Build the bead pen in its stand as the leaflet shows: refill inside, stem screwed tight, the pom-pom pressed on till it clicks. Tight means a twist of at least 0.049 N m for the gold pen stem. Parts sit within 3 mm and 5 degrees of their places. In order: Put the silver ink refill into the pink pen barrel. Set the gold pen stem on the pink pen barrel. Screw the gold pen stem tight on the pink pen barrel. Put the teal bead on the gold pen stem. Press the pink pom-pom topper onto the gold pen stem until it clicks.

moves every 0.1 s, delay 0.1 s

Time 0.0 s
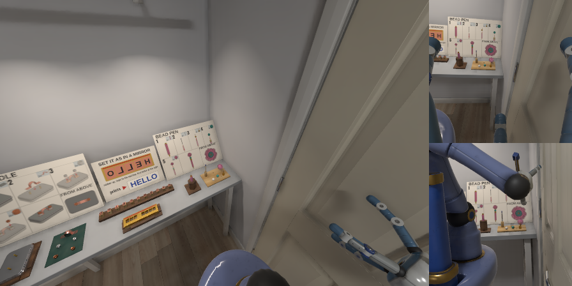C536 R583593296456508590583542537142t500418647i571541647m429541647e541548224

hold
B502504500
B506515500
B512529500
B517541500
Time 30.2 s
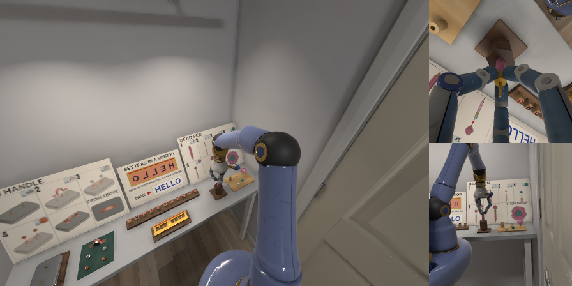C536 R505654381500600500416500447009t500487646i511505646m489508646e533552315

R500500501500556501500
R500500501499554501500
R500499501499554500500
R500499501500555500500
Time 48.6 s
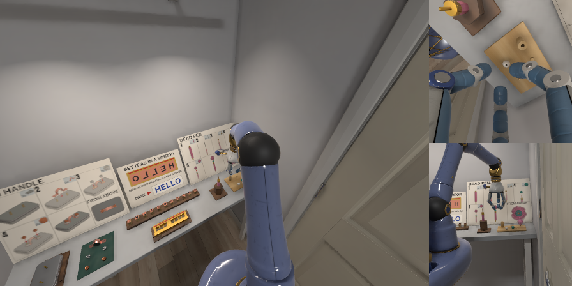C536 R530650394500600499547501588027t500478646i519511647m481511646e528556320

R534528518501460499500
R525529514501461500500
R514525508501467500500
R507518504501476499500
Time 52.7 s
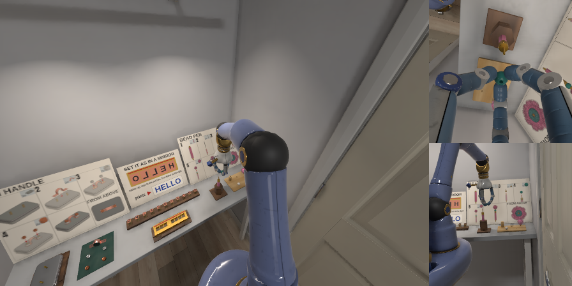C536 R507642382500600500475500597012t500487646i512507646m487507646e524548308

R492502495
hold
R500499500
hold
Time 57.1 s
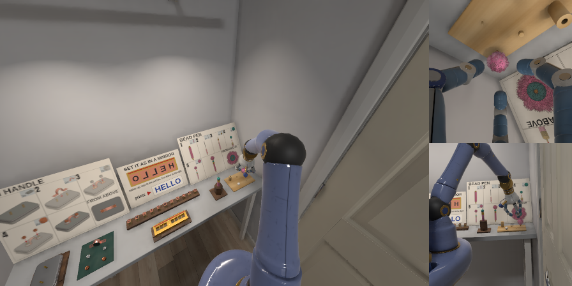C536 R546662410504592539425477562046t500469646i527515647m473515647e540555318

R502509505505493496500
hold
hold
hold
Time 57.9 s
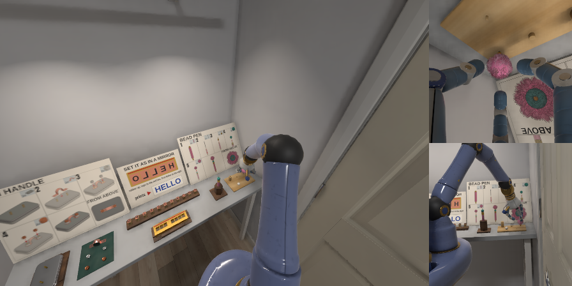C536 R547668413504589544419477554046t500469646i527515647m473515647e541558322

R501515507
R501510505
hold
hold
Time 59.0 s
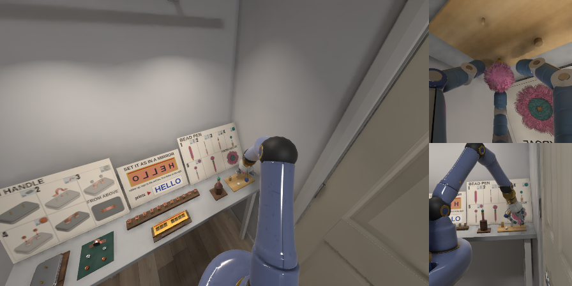C536 R547673416504589545419477553040t500472646i525514647m475514647e542563326

Rt500505499i491495497m508495497
Rt500503500i499500500m501500500
Rt500503499i497498499m503498499
Rt500505498i493496497m508496497
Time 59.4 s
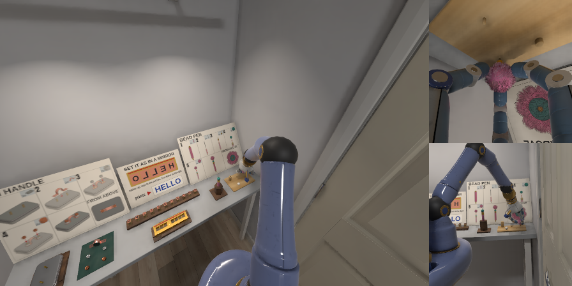C536 R547673416504589545419477553031t500477647i520512647m479512646e542563326

R500499499t500508496i487492494m513492494
R500494499
R500487499i488494495
R499477499500498500500t500508497i489494495m512494495
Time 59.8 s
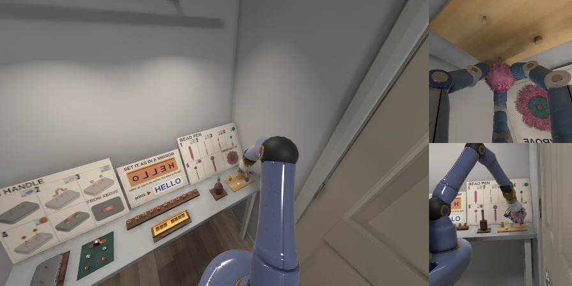C536 R547671415504589545419477553029t500477646i519511646m481511646e542561325

R497469497499496500500
R492462493499494500500
R486458488500494500500
R479460482500494500500
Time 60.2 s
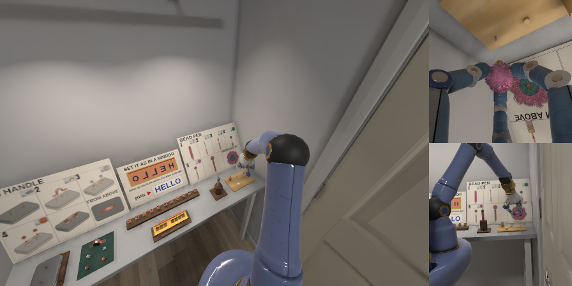C536 R545658413501589545416477548029t500477646i519511646m481511646e543556319

R474464478499494500500
R469471474499494500500
R466476471499495500500
R464482470500495500500
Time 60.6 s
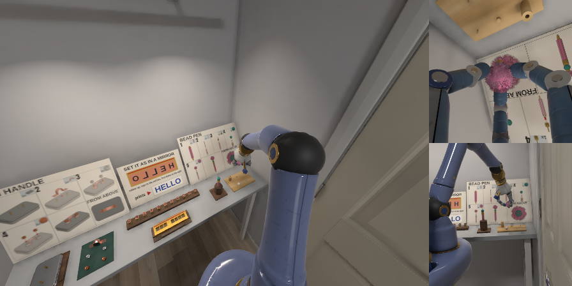C536 R531642402498589545411477541029t500477646i519511646m481511646e538545303

R463487469500494500500
R462492469499494500500
R463495469499494500500
R466498472499494500500
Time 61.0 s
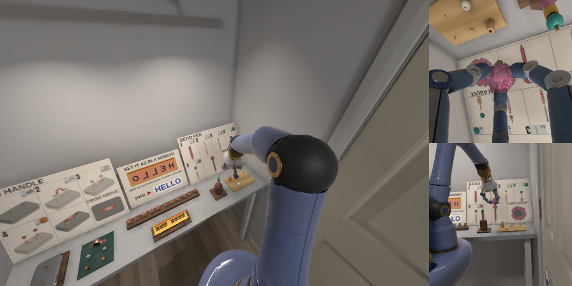C536 R516638389494589545408478533029t500477646i519511646m481511646e533540292

R470500475500494501500
R478502482500494501500
R486503488499495500500
R493502494499497500500
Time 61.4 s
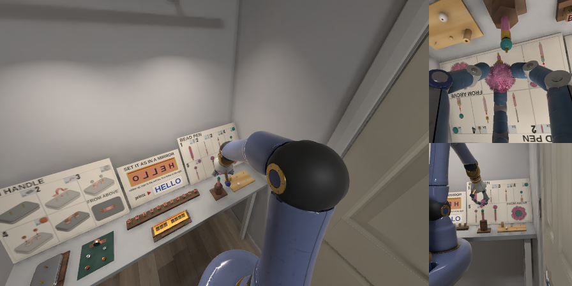C536 R506639381490589544406477525029t500477646i519511646m481511646e530539286

hold
hold
hold
hold
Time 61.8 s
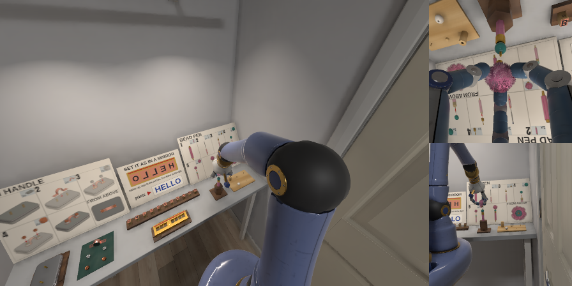C536 R505639380490589544406477525029t500477646i519511646m481511646e530539286

R500502499501500501500
R500504499502500502500
R500505498502500502500
R499505499
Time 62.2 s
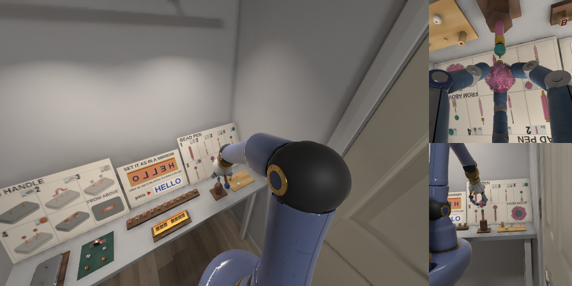C536 R505640380488588546406475524029t500477646i519511646m481511646e531539286

R499504502
R499503503
R500504501
hold
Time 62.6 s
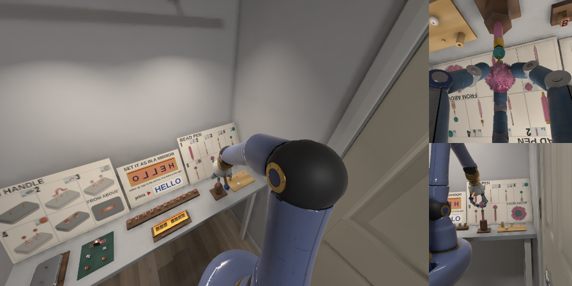C536 R505642380488588546406474524029t500477646i519511646m481511646e531539287

hold
R500500500
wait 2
R500501500t500513495i482491491m518491491
R500503500t500517492i478488487m523488487
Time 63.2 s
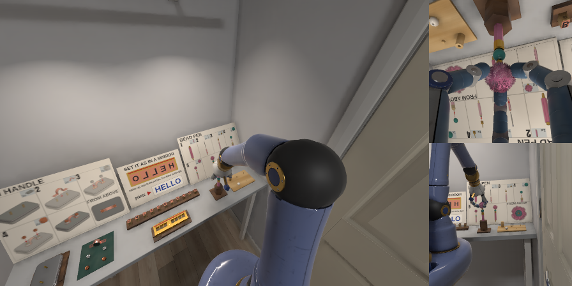C536 R505643380488588546406474524029t500477646i519511646m481511646e531539288

R500504500
R501504500i477488487
R501506500t500516493m523487486
R500508500500500500500i478487487
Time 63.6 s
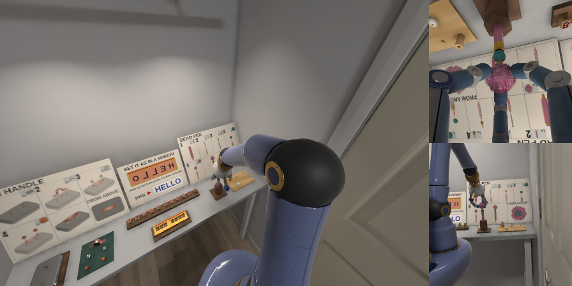C536 R505643380488588546406474524027t500478645i518511645m481511646e531539288

R500509500
R500500500
hold
Rt500517492m522487487
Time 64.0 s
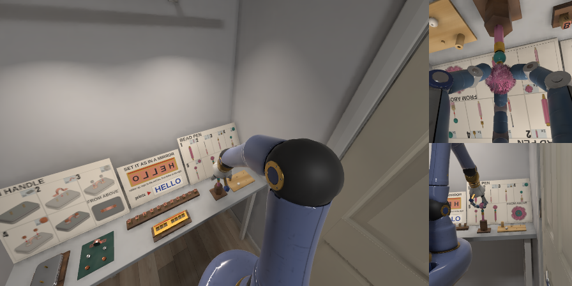C536 R505643380488588547406474524027t500478645i518511645m481511645e531539288

hold
hold
hold
R500498499
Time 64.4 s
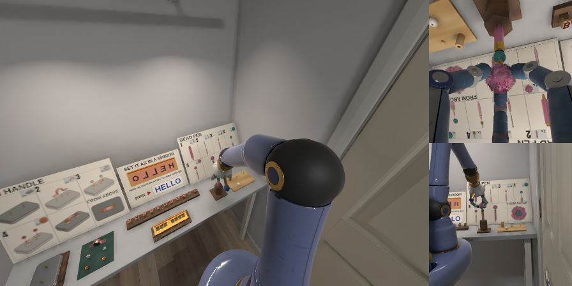C536 R505643380488588546406474524027t500478645i518511645m481511645e531539288

R500495499
R500495500
hold
hold
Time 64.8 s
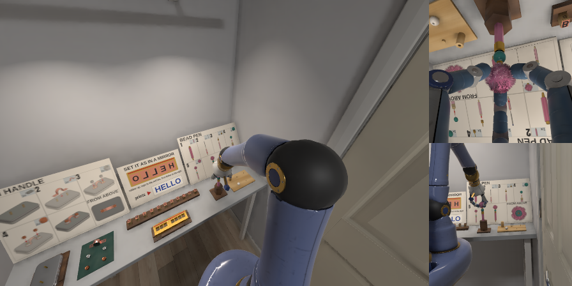C536 R505642380488588546406474524027t500478645i518511645m481511645e531539287

hold
R500502500t500509497i488493495m512493495
R500504500t500501500i499500500m501500500
R500504500t500499500i501500500m499500500
Rt500499499i501501499m499501499
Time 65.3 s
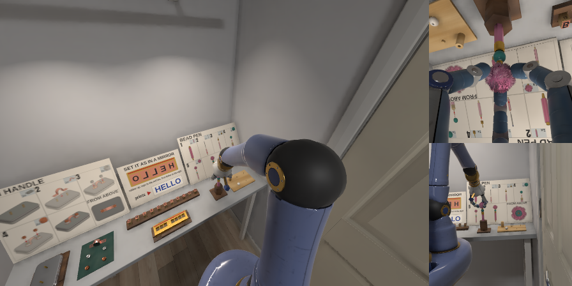C536 R505643380488588546406474524030t500477646i519512646m480512646e531539288

Rt500498499i501501499m499501499
R500499500t500497500i502501500m498501500
R501495497t500492501i508504501m493504501
R502489493
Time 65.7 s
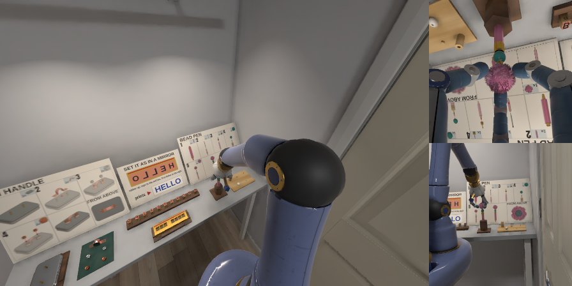C536 R505643380488588546406474524034t500475645i521513645m478513645e531539288

R503483487
R504478482
R506476476t500499500
R508477471
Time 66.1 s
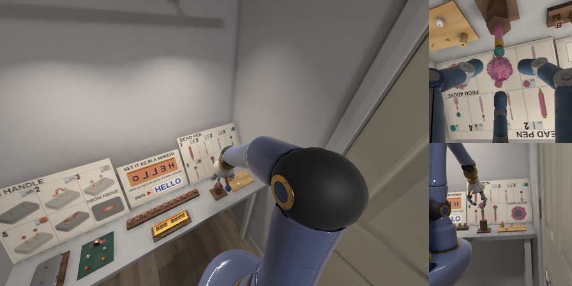C536 R506636375488588547406474524048t500468646i528516646m472516646e530537279

R508481470
R507487472
R506492476
R505495483
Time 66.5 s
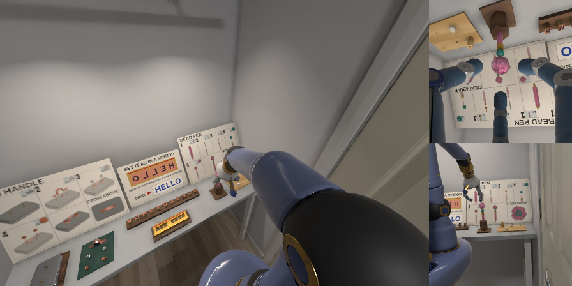C536 R509628363487587547407474524049t500467646i528516646m472516646e527536261

R503497491
hold
R500500500
hold
